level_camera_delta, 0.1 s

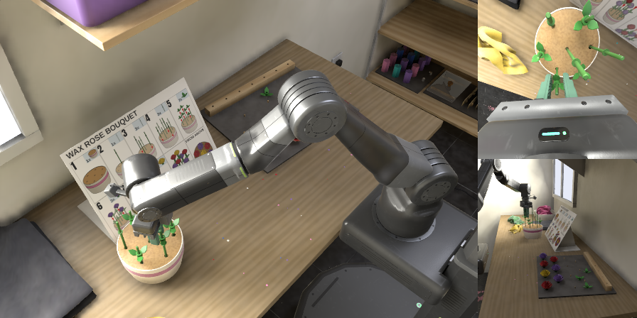R -197 981 610, 0 100 0, 21 0 98, 22. Base. Camera 1988, 0 76 65, 100 0 0

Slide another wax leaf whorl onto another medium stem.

R500486500 B500500500
